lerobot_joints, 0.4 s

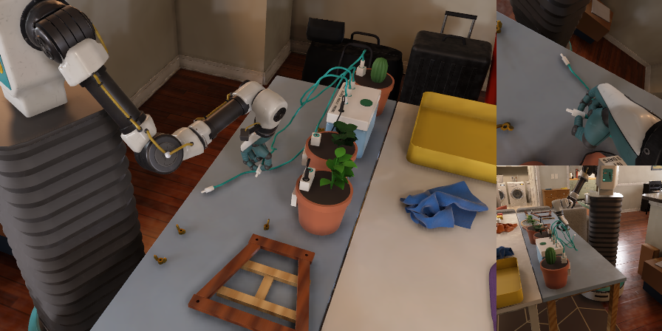R joints 13 27 90 42 -103 -95, 394 -376 885, 10 -40 -91, -12 90 -41, 1, tips 17 34 106, 19 57 108, 7 45 63, -10 43 56, -22 41 51. Torso joints 451. Base. Camera -434 -1177 1844, 54 56 -63, 73 -68 2
{"j1.pos": 13.2, "j2.pos": 27.4, "j3.pos": 90.4, "j4.pos": 41.6, "j5.pos": -103.0, "j6.pos": -95.4, "grip.pos": 2, "thumb_x.pos": 17.0, "thumb_y.pos": 34.4, "thumb_z.pos": 106.0, "index_x.pos": 18.9, "index_y.pos": 56.7, "index_z.pos": 108.0, "middle_x.pos": 6.7, "middle_y.pos": 45.0, "middle_z.pos": 62.9, "ring_x.pos": -10.0, "ring_y.pos": 43.1, "ring_z.pos": 55.6, "little_x.pos": -21.7, "little_y.pos": 41.5, "little_z.pos": 50.7, "t1.pos": 450.9, "forward.pos": 0.0, "left.pos": 0.0, "turn_left.pos": 0.0}

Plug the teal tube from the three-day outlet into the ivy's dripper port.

{"j1.pos": 7.7, "j2.pos": 33.8, "j3.pos": 97.0, "j4.pos": 47.7, "j5.pos": -84.3, "j6.pos": -90.9, "grip.pos": 0, "thumb_x.pos": 20.0, "thumb_y.pos": 47.4, "thumb_z.pos": 99.0, "index_x.pos": 21.9, "index_y.pos": 42.7, "index_z.pos": 100.1, "middle_x.pos": 6.8, "middle_y.pos": 44.3, "middle_z.pos": 62.5, "ring_x.pos": -10.1, "ring_y.pos": 43.4, "ring_z.pos": 55.4, "little_x.pos": -21.0, "little_y.pos": 40.6, "little_z.pos": 51.4, "t1.pos": 450.9, "forward.pos": -0.2, "left.pos": -0.1, "turn_left.pos": 0.0}
